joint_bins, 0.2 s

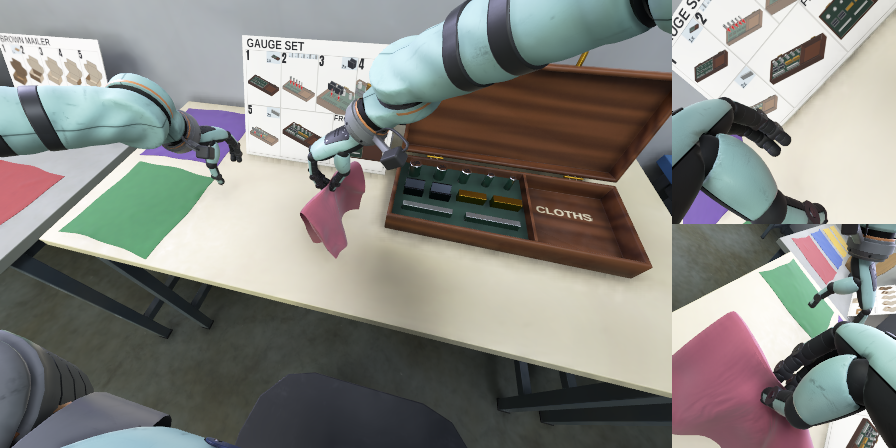R joints 140 20 -131 85 -149 -37 -70, 452 119 187, 0 1 -100, -3 100 1, 0, tips 16 37 102, 18 50 105, 3 47 104. L joints 89 99 -88 122 83 -57 71, 485 345 155, 0 1 -100, -100 0 0, 56, tips 13 -5 104, 18 -73 105, 4 -74 105. Torso joints 238. Base. Head 14 46. Camera 139 18 514, 57 17 -80, 25 -97 -3

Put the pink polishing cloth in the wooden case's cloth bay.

128 123 128 123 129 126 132 0 128 128 128 128 128 128 128 128 128 126 130 127 125 129 134 122 176 128 128 128 128 128 128 128 128 128 128 128 108 128 128 128
